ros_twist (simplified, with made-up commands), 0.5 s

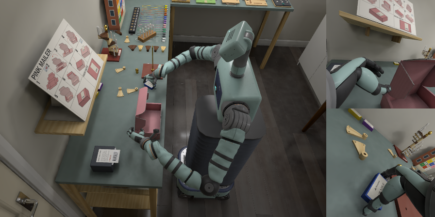R 474 -318 863, 0 0 -100, 81 -59 0, 81, tips 13 -11 103, 18 89 104, 4 90 105. L 505 162 1006, 5 -87 -50, -100 -1 -9, 34, tips 13 -16 105, 17 -63 105, 3 -62 105. Base. Camera 367 849 2042, 0 -63 -78, -100 -3 2

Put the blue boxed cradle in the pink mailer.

right_twist: {linear: {x: 0.000, y: 0.001, z: -0.001}, angular: {x: 0.00, y: 0.00, z: 0.00}}
right_gripper: {position: 0.066}
right_thumb: {thumb_x: 0.000, thumb_y: 0.021, thumb_z: 0.003}
right_index: {index_x: 0.000, index_y: -0.024, index_z: 0.002}
right_middle: {middle_x: 0.001, middle_y: -0.012, middle_z: 0.000}
left_twist: {linear: {x: 0.000, y: 0.000, z: 0.000}, angular: {x: 0.00, y: 0.00, z: 0.00}}
left_gripper: {position: 0.034}
left_thumb: {thumb_x: 0.000, thumb_y: 0.000, thumb_z: 0.000}
left_index: {index_x: 0.000, index_y: 0.000, index_z: 0.000}
left_middle: {middle_x: 0.000, middle_y: 0.000, middle_z: 0.000}
cmd_vel: {linear: {x: 0.000, y: 0.000}, angular: {z: 0.000}}
